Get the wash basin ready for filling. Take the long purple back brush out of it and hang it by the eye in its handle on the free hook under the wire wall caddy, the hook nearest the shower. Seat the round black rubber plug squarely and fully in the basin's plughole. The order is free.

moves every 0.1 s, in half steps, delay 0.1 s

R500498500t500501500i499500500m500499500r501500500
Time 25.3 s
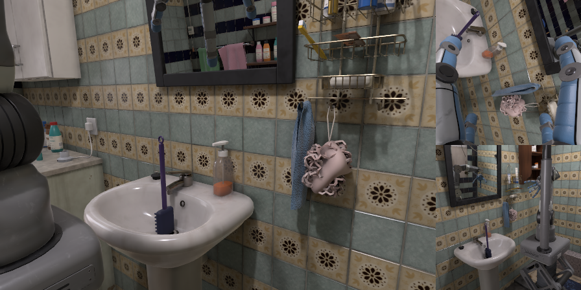C511 R495471361500546589599486507126t500427623i572500623m500572623r428500623e431442332

R497504508497502501500t500512500i488500500m500488500r512500500
R495514523496508500500
R492526542491512499500t500511499i489500499m500489499r511500499
R488538561488516500500t500507499i490500499m500490499r510500499
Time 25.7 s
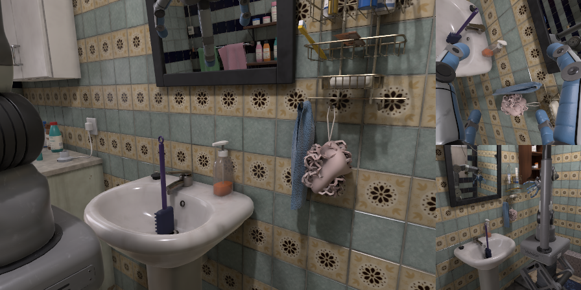C511 R494474364504548588599486504110t500438624i562500624m500562624r438500624e428441333

R482544574487514499500t500506500i489500500m500489500r511500500
R475550581486512496500t500505500i488500500m500488500r512500500
R471552581485508493500t500505500i488500500m500488500r512500500
R469552580487506494500t500506500i488500500m500488500r512500500
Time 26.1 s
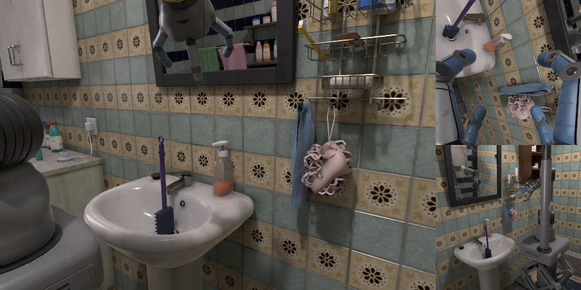C511 R490485381513557581599484496091t500445623i550500623m500550623r450500623e417442335

R466552580488502493500t500508500i495500500m500495500r505500500
R463552578488500493500t500509500i495500500m500495500r505500500
R459552576488498493500t500509500
R458552575491496492500t500501500i493500499m500493499r507500499
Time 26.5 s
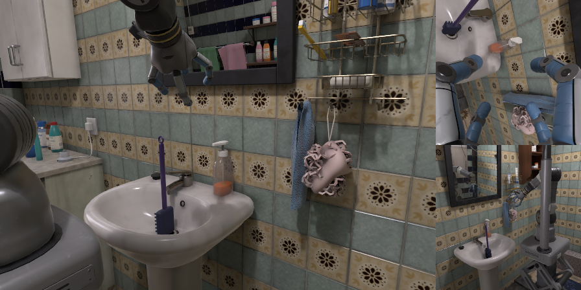C511 R482497399517563575598478496074t500454623i542500623m500542623r458500623e412443330

R455552576492496490500t500513498i477500494m500477494r523500494
R453552574491496487500t500506499i493500499m500493499r507500499
R450552572491494485500t500516497i485500496m500485496r515500496
R447552573491494485500t500497501i513500503m500513503r487500503
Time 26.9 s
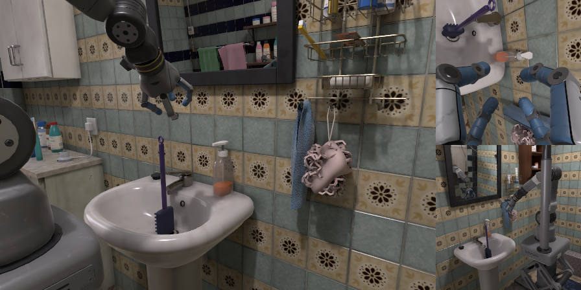C511 R473507413520567572596471500050t500464622i527500620m500527620r473500620e418442328

R444552574495496482500
R443550573497496479500
R445544565498496477500
R447536559500496477500i502500500m500502500r498500500
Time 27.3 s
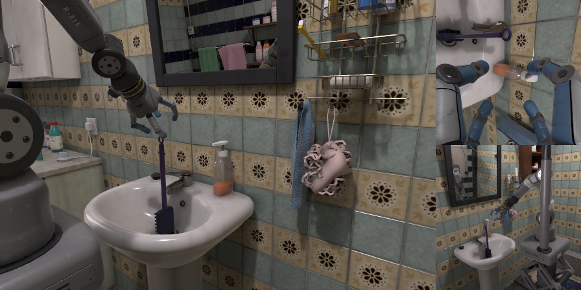C511 R462520429527568569591458505063t500462623i538500623m500538623r462500623e426441338

R454528547503496481500
R467518529504498486500
R483508515503498492500
hold
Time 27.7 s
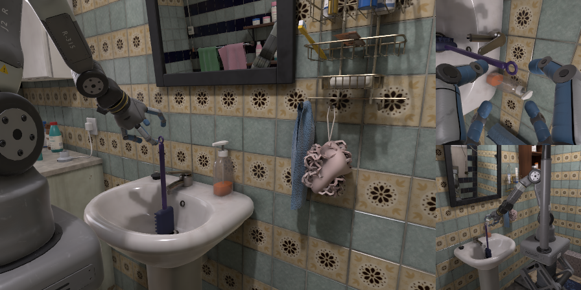C511 R452527440536562570583445506065t500461623i539500623m500540623r461500623e426443351

hold
hold
R499498497
hold
R501500498501502498500t500505500i495500500m500495500r505500500
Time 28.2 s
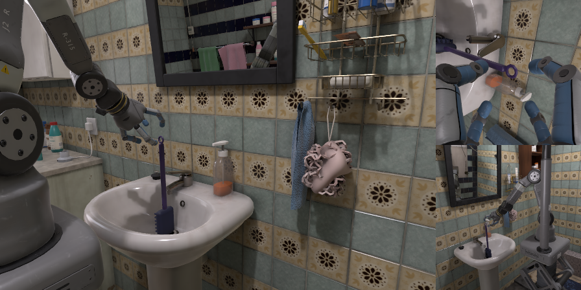C511 R451527440536562570583444507065t500461623i539500623m500539623r461500623e426444352

R504510500505504496500
R504522505510508495500t500505500i495500500m500495500r505500500
R503536511515512491500t500505500i495500500m500495500r505500500
R505548515520514487500t500505500i495500500m500495500r505500500
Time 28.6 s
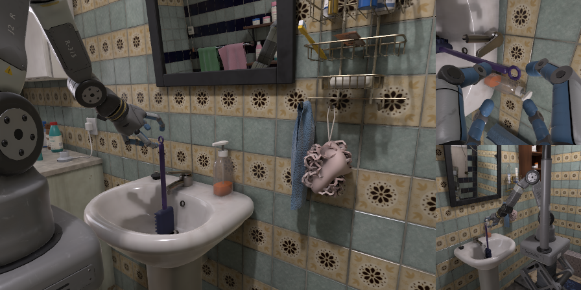C511 R452530441540558571582442502057t500465623i536500623m500536623r464500623e426445356

R505554515524516484500t500505500i495500500m500495500r505500500
R507554516526516485500t500505500i495500500m500495500r505500500
R508552517520514487500t500505500i495500500m500495500r505500500
R513546517513510491500t500505500i495500500m500495500r505500500
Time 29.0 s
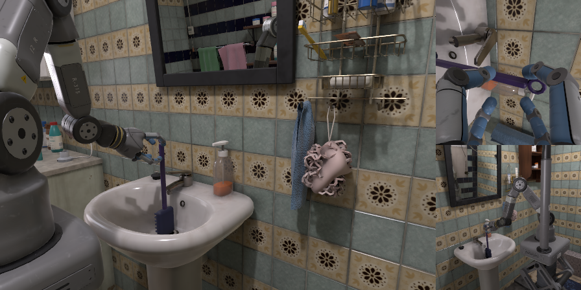C511 R453543446555539574573435480044t500472623i530500623m500530623r470500623e423455376

R514536516508504495500t500505500i495500500m500495500r505500500
R512524510t500505500i495500500m500495500r505500500
R507512504t500505500i495500500m500495500r505500500
Rt500505500i495500500m500495500r505500500
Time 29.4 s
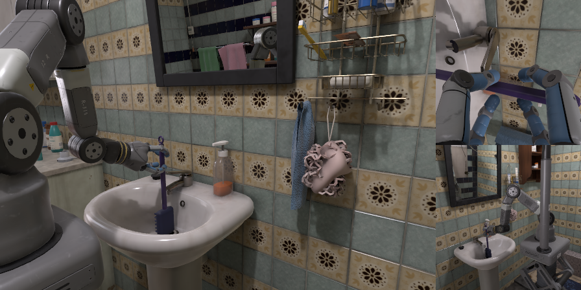C511 R456550449559534573570434474033t500478623i524500623m500524623r476500623e423465387

Rt500505500i494500500m500494500r506500500
R500496496t500505500i494500500m500494500r506500500
Rt500505500i494500500m500494500r506500500
Rt500505500i494500500m500494500r506500500
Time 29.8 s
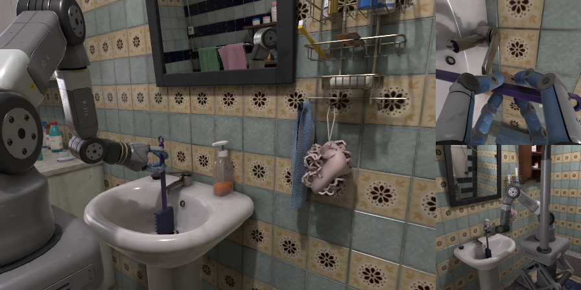C511 R456550449559534574570434475022t500483623i519500624m500519624r481500624e423466387

Rt500505500i494500500m500494500r506500500
Rt500500499i494500500m500496500r501500500
Rt500504498i494500497m500493497r507500497
Rt500511494i485500491m500484491r516500491
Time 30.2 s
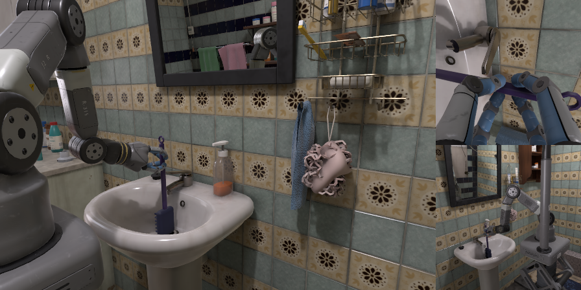C511 R456550449559534574570434475016t500486624i514500625m500515625r484500625e423466387

Rt500517491i478500485m500477485r524500485
Rt500517490i477500484m500476484r525500484
Ri478500485
Ri478500486
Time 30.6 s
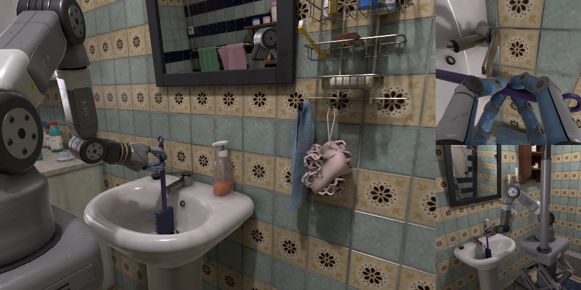C511 R456550449559534574570434475011t500488622i512500622m500513623r487500623e423466387

hold
hold
hold
hold
R500496496
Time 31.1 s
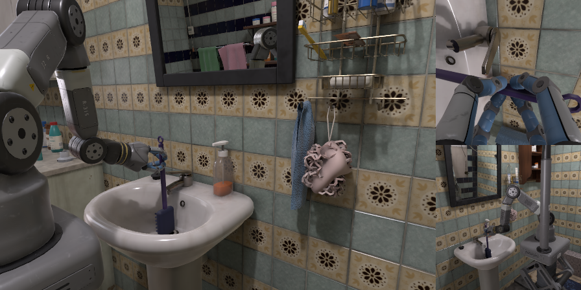C511 R456550449559534574570434475011t500488622i512500622m500513623r487500623e423466387

R500494496
hold
hold
R499494497
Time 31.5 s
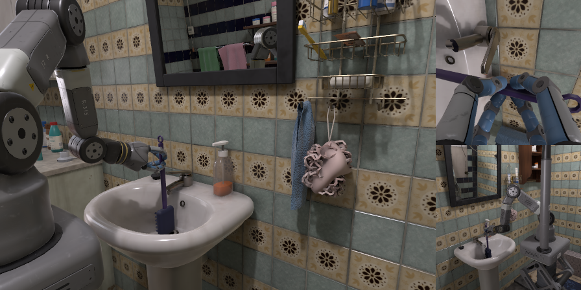C511 R456550449559534574570434475011t500488622i512500622m500513623r487500623e423465387

R499478494496500502500
R501460491494498506500
R500438488494494510500
R499422490490488515500
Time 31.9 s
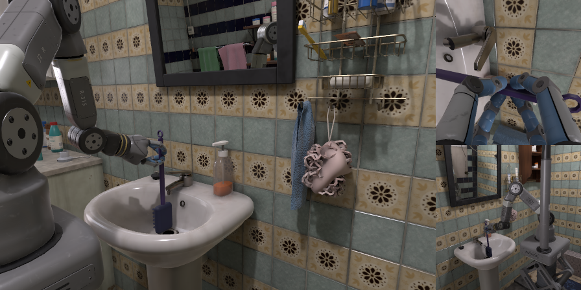C511 R456544448557538573573435478011t500488622i512500622m500513623r487500623e424461382

R502418494492480521500
R509418494492476524500
R524418480490478520500
R540420463484480514500
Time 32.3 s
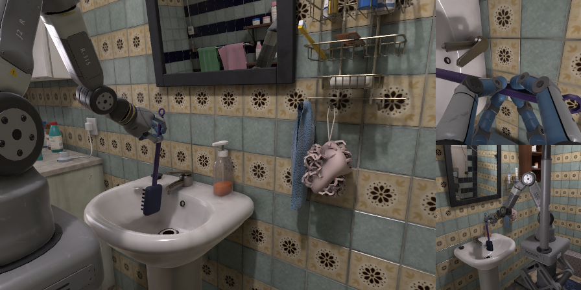C511 R457527447538550577584446494011t500488622i512500622m500513623r487500623e428447362

R556436445480490506500
R566452433480500502500
R572466430482508498500
R580476430485516498500
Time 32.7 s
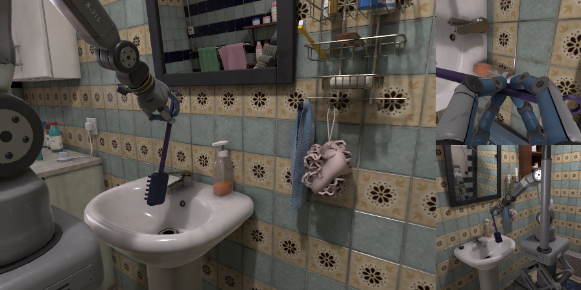C511 R469514435532562571586449505011t500488622i512500622m500513623r487500623e428442343

R581484431487520499500
R581490431488524500500
R584494430493528500500
R585498433497528501500
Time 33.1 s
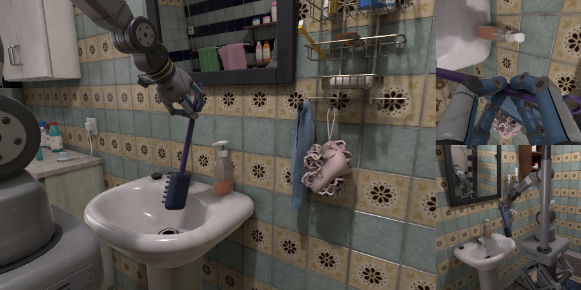C511 R486511420543568560586448497011t500488622i512500622m500513623r487500623e426441337

R586498434497528501500
R586500434497528501500
R588500432499528502500
R588500435500526500500
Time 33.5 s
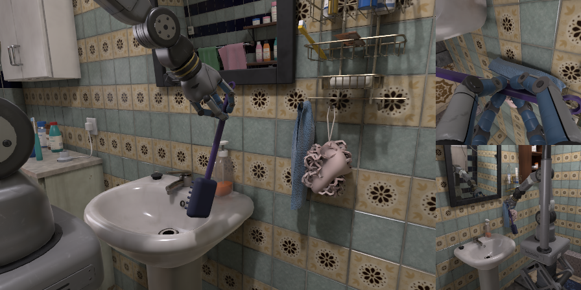C511 R505511406554569549584449480011t500488622i512500622m500513623r487500623e428441337

R588500435500524500500
R589500438500522500500
R588500439501520498500
R588502439501518498500
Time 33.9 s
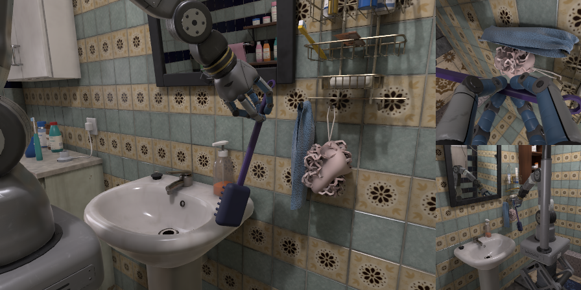C511 R524510392561569539579449467011t500488622i512500622m500513623r487500623e434442340

R588502442502516497500i479499487m499477485r523499485
R586500446502514497500
R585500452502510497500i479499487m499477485r523499485
R584500461500508496500i479499487m499477486r524499485
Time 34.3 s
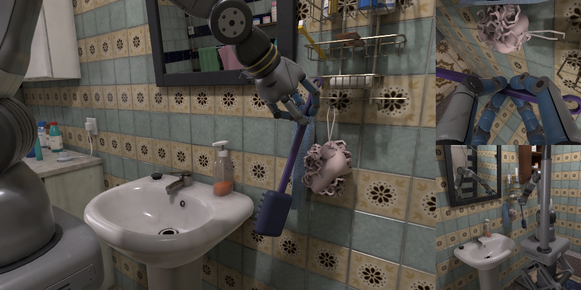C511 R544510380566568533574448458011t500488622i512500622m500513623r487500623e445445341

R581500476502502494500i479499487m499477486r524499485
R575500493503498495500i479499487m499477486r524499485
R559498500502496497500i479499487m499477485r523499485
R538498500i479499487m499477485r523499485
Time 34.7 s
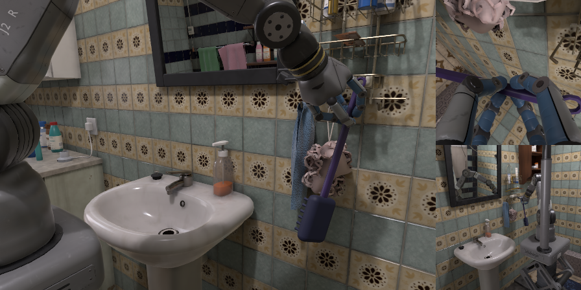C511 R560510376568565533573447456011t500488622i512500622m500513623r487500623e458451342

R517498499499498497500i479499487m499477485r523499485
Ri479499487m499477485r524499485
R498496499501500498500i479499487m498477485r524499485
Ri479499487m498477485r523499485
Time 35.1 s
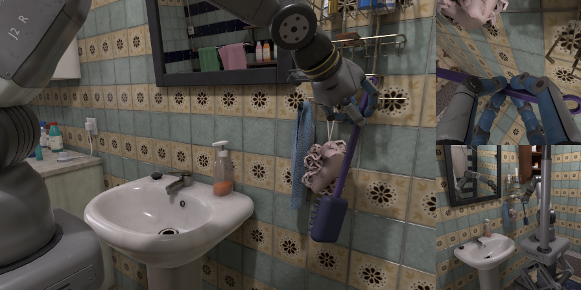C511 R565511376568565534573446458011t500488622i512500622m500513623r487500623e463453342

R498498499i479499487m498477485r523499485
R498500499i479499487m498477485r524499485
R506512499499494502500i479499487m498477485r524499485
R515524502497488505500i479499487m498477485r524499485
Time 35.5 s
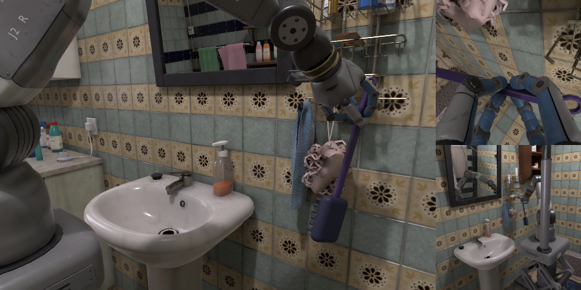C511 R565511376568564535572446458011t500488622i512500622m500513623r487500623e463453342

R526534507497484508500i479499487m498477485r523499485
R532534513497484508500i479499487m498477485r524499485
R529520521496488507500i479499487m498477485r524499485
R525506528497494505500i479499487m498477485r524499485
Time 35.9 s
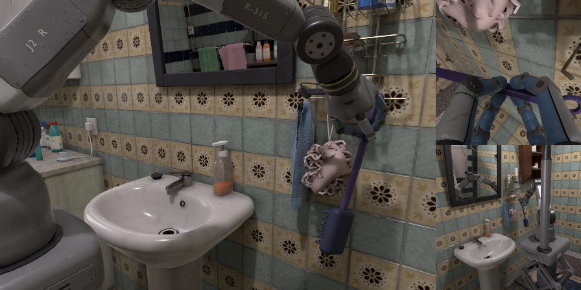C511 R571518379560569541580449468011t500488622i512500622m500513623r487500623e471460343

R517500525498498503500i479499487m498477485r524499484
R511500516i479499487m498477485r524499485
R508502510i479499487m498477485r524499484
R505504508i479499487m498477485r524499485
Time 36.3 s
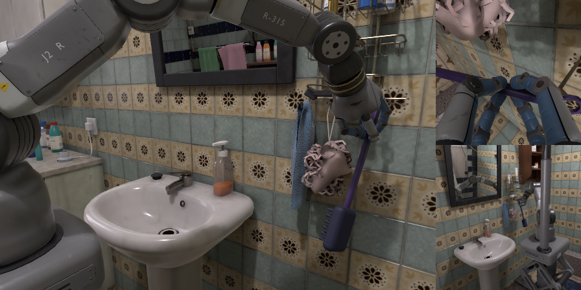C511 R575520384558571540582450470011t500488622i512500622m500513623r487500623e476466346

R503506507i479499487m498477485r524499484
R502508504i479499487m498477485r524499484
R502508504i479498487m498477485r524499484
R502508504i479498487m498477485r524499484
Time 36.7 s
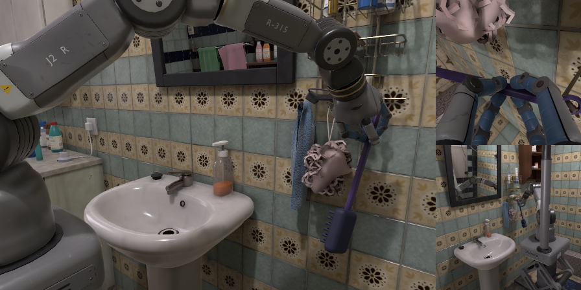C511 R576522385558571541582450470011t500488622i512500622m500513623r487500623e478468347

R504506505i479498487m498477485r524498484
R506504509501500498500i479498487m498477485r524498484
R507502511504500493500i479498487m498477485r524498484
R509502513509500486500i479498487m498477485r524498484
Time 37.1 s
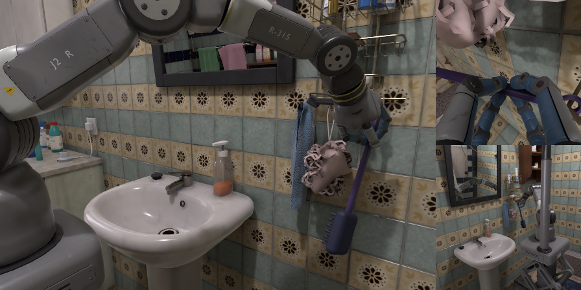C511 R578523388559570541581450470011t500488622i512500622m500513623r487500623e479470348

R513504513514498481500i479498487m498477485r524498484
R516504515518498476500i479498487m498477485r524498484
R518506513517500473500i479498487m498477485r524498484
R516506512515502476500i479498487m498477485r524498484
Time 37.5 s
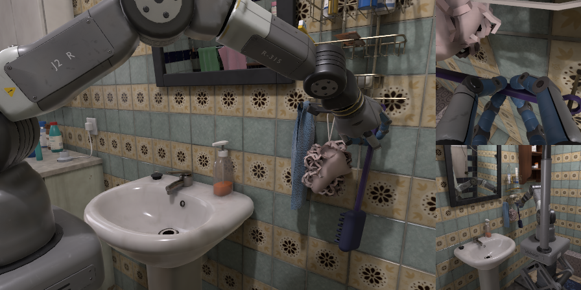C511 R581524391568555549573441464011t500488622i512500622m500513623r487500623e480471348

R512504510512502481500i479498487m498477485r524498484
R508500505509500486500i479498487m498477485r524498484
R503498502i479498487m498477485r524498484
Ri479498487m498477485r524498484
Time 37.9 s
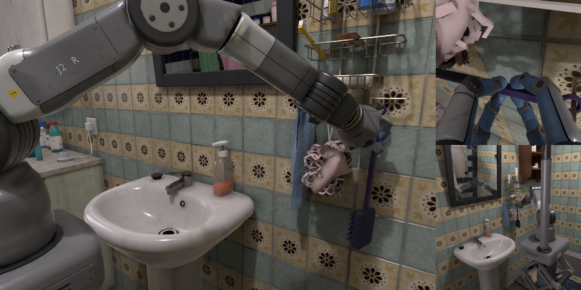C511 R584526393574543551565436459011t500488622i512500622m500513623r487500623e481473348

Ri479498487m498477485r524498484
R498496499t499516490i479498487m498477485r524498484
Rt500513493i483498491m498481489r519498489
Rt500505498i493499497m499492497r508499497
Rt500499500i501500500m500501500r499500500
Rt500497500i503500500m500503500r497500500
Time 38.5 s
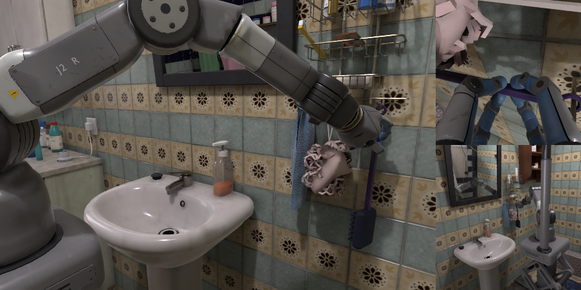C511 R584526393574542552565436459012t500488623i512500623m500513623r487500623e481474348

Rt500495499i504500499m500504499r496500499
Rt500485499i515500499m500514499r486500499
Rt500484499i517500499m500516499r484500499
Rt500490500i513500500m500512500r489500500
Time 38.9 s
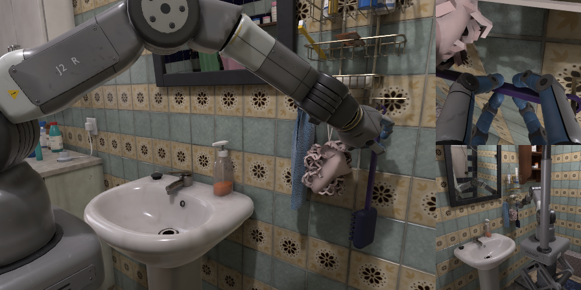C511 R584526393574542552565436459023t500482622i517500622m500518623r482500623e481474348

Rt500497501i505500501m500505501r496500501
Ri500500501m500500501
hold
Rr501500500
